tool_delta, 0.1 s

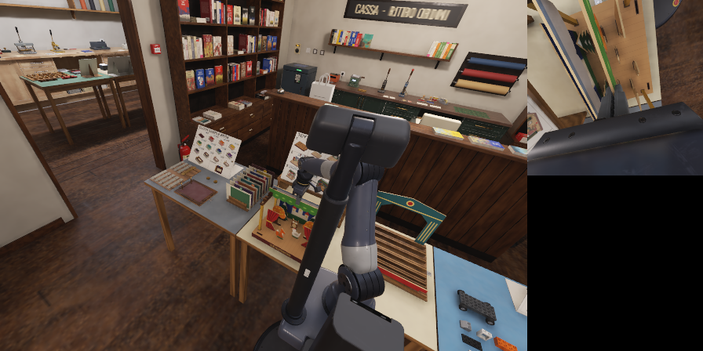R 238 734 820, -1 100 0, -52 0 -85, 3. Base. Camera 972, 5 58 81, 100 -9 0

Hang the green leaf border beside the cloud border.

R500500505500500500497 B500500500
